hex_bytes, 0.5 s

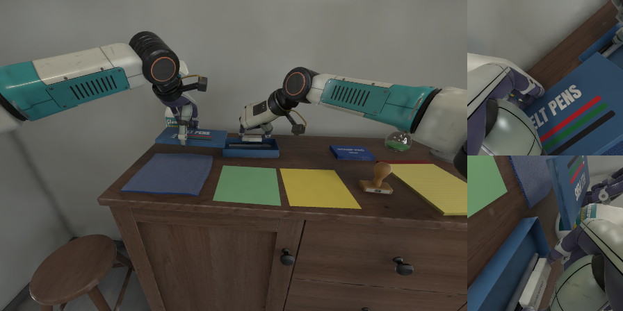R 57 241 562, 3 82 58, -100 0 5, 31, tips 14 12 122, 15 84 123, 7 33 70, -8 28 64, -17 31 56. L -123 211 510, 0 100 0, -9 0 -100, 90, tips 15 6 123, 21 -100 120, 4 -98 123, -12 -98 120, -28 -93 102. Camera 299, 0 48 88, 100 0 0

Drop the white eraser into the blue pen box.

8CB80F9167EB8007E5D468017E78067FE80F8008008008008008008008008008008018007FA8008007FD30A800800800800800800800800800800800800800800800
